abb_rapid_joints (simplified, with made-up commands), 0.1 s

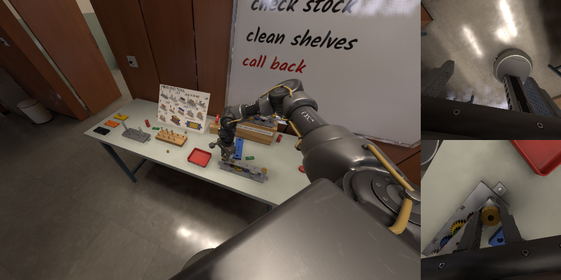R joints 87 38 -123 87 -55 -1 -136, 528 -350 81, 0 0 -100, 100 9 0, 28. L joints -27 139 29 104 -70 39 135, 466 429 474, 0 0 -100, 0 -100 0, 110. Torso joints 899. Base. Head -28 46. Camera 121 -37 747, 61 -33 -72, -47 -88 0
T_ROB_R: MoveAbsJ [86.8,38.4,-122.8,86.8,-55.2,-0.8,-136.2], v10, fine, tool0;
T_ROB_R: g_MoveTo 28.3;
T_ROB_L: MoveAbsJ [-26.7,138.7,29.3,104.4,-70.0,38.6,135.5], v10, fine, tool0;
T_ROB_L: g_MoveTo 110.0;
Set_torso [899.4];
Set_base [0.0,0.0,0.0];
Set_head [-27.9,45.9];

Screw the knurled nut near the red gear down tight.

T_ROB_R: MoveAbsJ [83.9,39.4,-117.1,85.9,-58.9,-2.6,-109.8], v300, fine, tool0;
T_ROB_R: g_MoveTo 18.9;
T_ROB_L: MoveAbsJ [-26.8,138.7,29.3,104.3,-70.0,38.6,135.4], v10, fine, tool0;
